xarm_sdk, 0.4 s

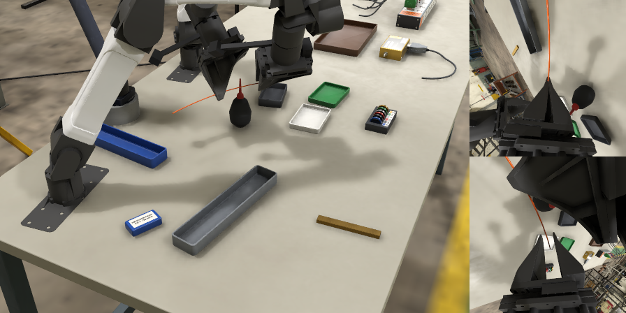R 339 14 131, -19 49 -85, -45 73 52, 20. L 268 -40 118, 58 -37 -72, -41 63 -66, 0. Camera 637 -975 648, -28 78 -56, 94 33 -1
right.set_servo_cartesian([338.7, 13.6, 131.1, 148.8, 4.7, -151.2])
right.set_gripper_position(227)
left.set_servo_cartesian([267.7, -40.5, 118.0, -137.7, 12.5, -135.8])
left.set_gripper_position(0)

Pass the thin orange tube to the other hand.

right.set_servo_cartesian([345.0, 15.2, 143.8, 148.6, 5.4, -151.1])
left.set_servo_cartesian([267.6, -40.5, 118.0, -137.7, 12.5, -135.8])
